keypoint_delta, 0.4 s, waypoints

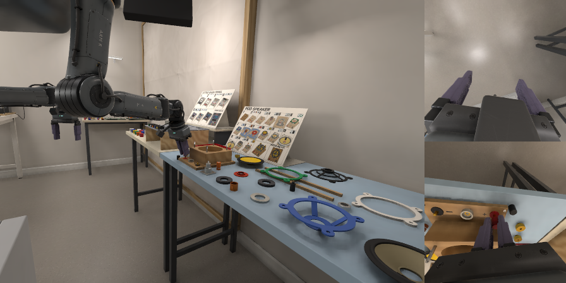R -119 210 865, 21 94 27, -80 0 60, 15. L -713 181 946, 0 100 0, 100 0 -1, 94. Camera 1055, 1 18 98, 100 -4 0

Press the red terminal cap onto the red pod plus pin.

R494507507497500491528500480 L500500500500500499500500499
